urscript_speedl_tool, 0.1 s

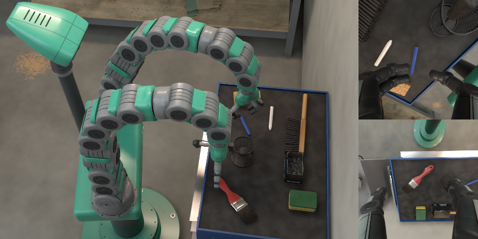R 51 1476 865, 0 100 0, 12 0 99, 126, tips 0 -75 146, 12 74 147, -12 74 147. L 166 1590 1154, -1 100 0, -90 -1 -44, 34, tips 0 28 130, 12 -23 131, -12 -23 131. Camera 2661, -4 81 58, 100 5 0

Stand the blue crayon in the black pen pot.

speedl(in_tool([0.000, 0.000, 0.000, 0.00, 0.00, 0.00]), a=5) # right
rq_move(0) # right
set_thumb([0.000, 0.000, 0.000]) # right
set_index([0.000, 0.000, 0.000]) # right
set_middle([0.000, 0.000, 0.000]) # right
speedl(in_tool([0.040, -0.027, 0.138, 0.03, 0.01, 0.39]), a=5) # left
rq_move(196) # left
set_thumb([0.000, -0.018, 0.004]) # left
set_index([0.000, 0.000, 0.000]) # left
set_middle([0.000, 0.000, 0.000]) # left
